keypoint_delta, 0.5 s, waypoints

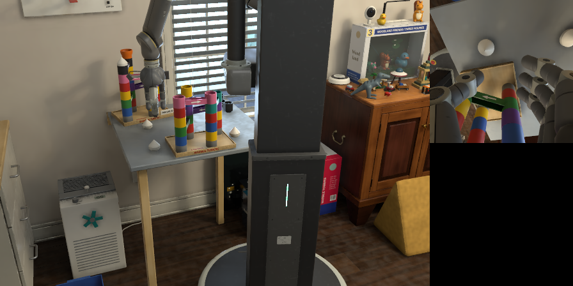R -251 639 1715, 1 100 0, -9 0 100, 57, tips 0 -41 176, 30 39 178, 0 39 178, -30 39 178. Base. Camera 1526, -1 42 91, 100 1 0

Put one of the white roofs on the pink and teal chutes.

R491598453499499496499499505t500499500i500499500m500500500r500500500 B500500500
